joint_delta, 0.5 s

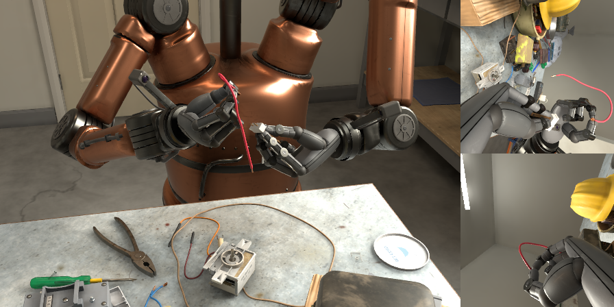R joints 64 117 96 112 -46 -3 37, 558 -91 284, 17 73 66, 99 -14 -10, 0, tips 15 32 90, 16 43 91, 6 37 56, -8 35 50. L joints -9 57 -15 96 100 77 -4, 539 -50 205, -10 -84 54, -54 50 68, 0, tips 12 -34 105, 20 -43 106, 5 -43 105, -8 -36 48. Torso joints 13. Camera 1094 -199 519, -85 15 -51, 18 98 0

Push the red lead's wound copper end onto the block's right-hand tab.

R482475450499177395863501t501503499i500498499m500500500r500500500 L502502508507515502506500t501493498i499503499m500503498r500500500
